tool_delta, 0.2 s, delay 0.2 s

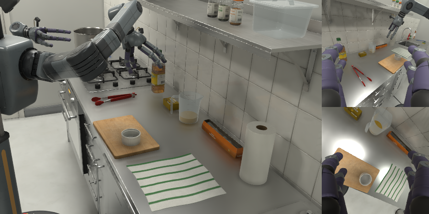R -51 490 1524, 45 88 13, 80 -34 -49, 151, tips 22 -87 176, 22 87 176, -22 87 176, -22 -87 176. L -544 457 1859, 95 7 -30, -30 -5 -95, 151, tips 22 88 176, 22 -88 176, -22 -88 176, -22 88 176. Camera 837, 1 42 91, 100 -3 0

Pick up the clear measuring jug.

R514508517491500513500 L500500500
